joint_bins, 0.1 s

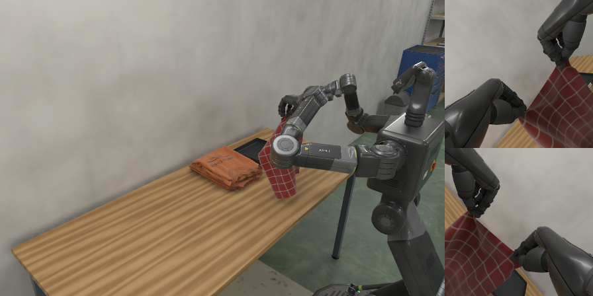R joints 69 23 -34 121 37 -101 35, 488 -82 455, 43 10 -90, 84 32 43, 0, tips 12 50 123, 22 45 124, 3 56 128, -13 47 121, -28 49 109. L joints 90 37 -61 119 50 -83 54, 489 66 453, 42 -10 -90, -84 34 -43, 0, tips 12 -44 124, 22 -50 126, 3 -53 127, -13 -47 121, -28 -49 109. Torso joints 364. Base. Camera -282 1371 992, 60 -67 -43, -74 -67 2

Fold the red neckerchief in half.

128 128 128 128 128 128 128 1 128 128 128 128 128 128 128 128 128 128 128 128 128 128 128 128 128 128 128 128 128 128 0 127 139 131 128 118 131 128 119 130 128 122 129 127 122 129 128 128 128 128
